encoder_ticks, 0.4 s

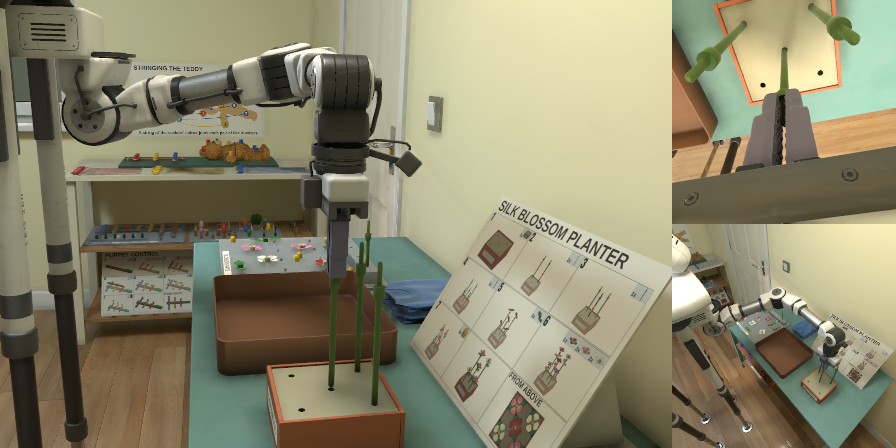R joints 15 103 96 79 75 87 86, 585 -487 227, -1 0 -100, 2 -100 0, 5. Torso joints 677. Base. Camera 434 -1248 466, 19 95 -23, 98 -19 2
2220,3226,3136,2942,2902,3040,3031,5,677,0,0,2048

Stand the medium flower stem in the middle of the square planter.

2220,3217,3142,2945,2910,3031,3028,0,677,0,0,2048
